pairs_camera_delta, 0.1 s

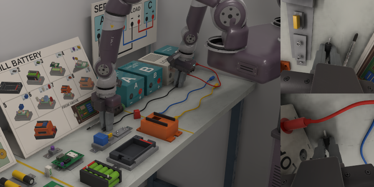R 163 -42 1900, -15 86 49, 80 40 -45, 12. L -116 114 1547, 0 91 40, -81 -24 53, 12. Base. Camera 744, 1 -91 -40

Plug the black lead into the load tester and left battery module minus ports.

R: position x=-1 y=-6 z=-3 rotation rx=+0.5 ry=-2.2 rz=-1.3 grip=-12 | L: position x=+1 y=-9 z=-3 rotation rx=+0.0 ry=+1.9 rz=+0.7 grip=-12 | base forward=+0 left=+0 turn_left=+0.0
